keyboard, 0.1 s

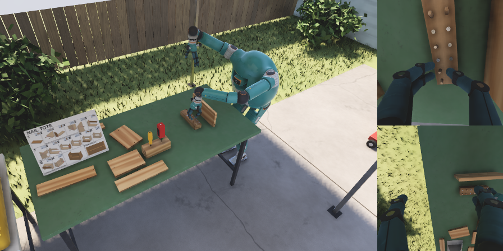R 71 984 1802, 0 100 0, 54 0 -84, 126, tips 0 -75 146, 12 74 147, -12 74 147. L 103 1278 1467, -11 99 -3, 92 11 37, 21, tips 0 20 145, 12 -18 146, -12 -18 146. Base. Camera 1359, 3 68 73, 100 -5 0

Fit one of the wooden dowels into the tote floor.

L> d4 s8 k3 e2 x11
